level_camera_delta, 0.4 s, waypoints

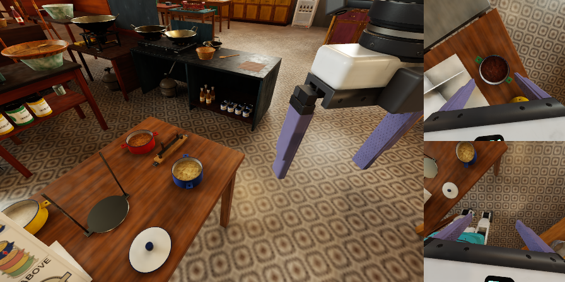R 173 215 182, 0 100 0, 99 0 13, 128. L -738 470 36, 0 100 0, -63 0 78, 115. Base. Camera 1359, 0 68 74, 100 0 0

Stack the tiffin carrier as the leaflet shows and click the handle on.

R500500500 L496549498501492501513 B500500500
